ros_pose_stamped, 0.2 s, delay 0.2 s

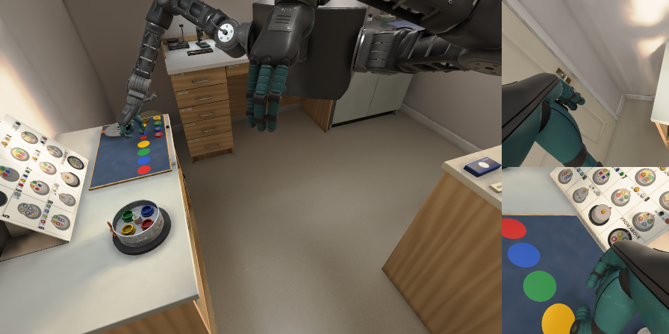R 269 -648 923, 2 0 -100, 97 -25 2, 14, tips 17 25 106, 17 66 108, 6 43 75, -10 40 66. L 520 81 1338, 0 0 -100, -100 0 0, 96, tips 15 12 123, 21 -106 124, 4 -106 125, -13 -107 122. Base. Camera 872 220 1537, -66 -34 -67, -42 91 -4
right_pose: {position: {x: 0.2691, y: -0.6485, z: 0.9228}, orientation: {x: 0.790, y: 0.613, z: 0.008, w: 0.004}}
right_gripper: {position: 0.0143}
right_thumb: {thumb_x: 0.0171, thumb_y: 0.0254, thumb_z: 0.1062}
right_index: {index_x: 0.0173, index_y: 0.0662, index_z: 0.1077}
right_middle: {middle_x: 0.0061, middle_y: 0.0432, middle_z: 0.0746}
right_ring: {ring_x: -0.0099, ring_y: 0.0401, ring_z: 0.0663}
left_pose: {position: {x: 0.5198, y: 0.0810, z: 1.3383}, orientation: {x: 0.707, y: -0.707, z: 0.000, w: 0.000}}
left_gripper: {position: 0.0960}
left_thumb: {thumb_x: 0.0151, thumb_y: 0.0120, thumb_z: 0.1231}
left_index: {index_x: 0.0211, index_y: -0.1057, index_z: 0.1242}
left_middle: {middle_x: 0.0040, middle_y: -0.1062, middle_z: 0.1253}
left_ring: {ring_x: -0.0125, ring_y: -0.1069, ring_z: 0.1215}
base: {forward: 0.0000, left: 0.0000, turn_left: 0.000}

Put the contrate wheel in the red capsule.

right_pose: {position: {x: 0.2004, y: -0.7083, z: 0.9068}, orientation: {x: 0.800, y: 0.599, z: 0.002, w: 0.009}}
right_gripper: {position: 0.0126}
right_thumb: {thumb_x: 0.0172, thumb_y: 0.0273, thumb_z: 0.1057}
right_index: {index_x: 0.0174, index_y: 0.0670, index_z: 0.1077}
right_middle: {middle_x: 0.0061, middle_y: 0.0432, middle_z: 0.0736}
right_ring: {ring_x: -0.0099, ring_y: 0.0402, ring_z: 0.0666}
left_pose: {position: {x: 0.5195, y: 0.0808, z: 1.3385}, orientation: {x: 0.707, y: -0.707, z: 0.000, w: 0.000}}
